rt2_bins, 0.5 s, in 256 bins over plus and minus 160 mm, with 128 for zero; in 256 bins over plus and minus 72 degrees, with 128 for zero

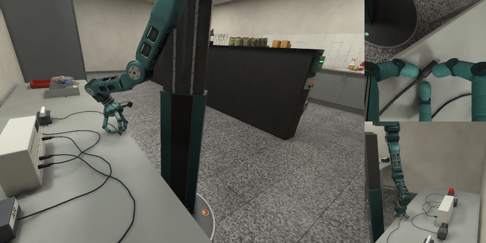R 67 -285 8, 37 43 -83, 93 -25 28, 24, tips 0 -20 137, 18 10 136, -18 10 136. Base. Camera 750 168 421, -90 -18 -41, -21 98 5

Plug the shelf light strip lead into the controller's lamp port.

0 129 128 124 128 128 128 223 128 132 128 126 127 127 130 127 128 128 128 128
